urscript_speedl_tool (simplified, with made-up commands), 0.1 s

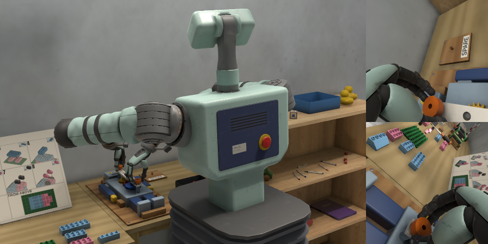R -175 655 1595, 1 100 0, -91 1 -41, 20, tips 12 23 104, 20 55 105, 5 56 105. L -261 654 1737, -1 100 -1, -19 -1 -98, 32, tips 13 -17 105, 20 -61 105, 5 -62 106. Base. Camera 754, 0 27 96, 100 2 0

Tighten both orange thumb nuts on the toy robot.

right: speedl(in_tool([0.000, 0.000, 0.000, -0.03, 0.04, 1.71]), a=5)
right: rq_move(239)
right: set_thumb([0.000, 0.000, 0.000])
right: set_index([0.000, 0.000, 0.000])
right: set_middle([0.000, 0.000, 0.000])
left: speedl(in_tool([-0.003, -0.002, 0.001, -0.02, 0.00, -1.69]), a=5)
left: rq_move(154)
left: set_thumb([0.000, 0.000, 0.000])
left: set_index([0.000, 0.000, 0.000])
left: set_middle([0.000, 0.000, 0.000])
set_base([0.000, 0.000, 0.00])
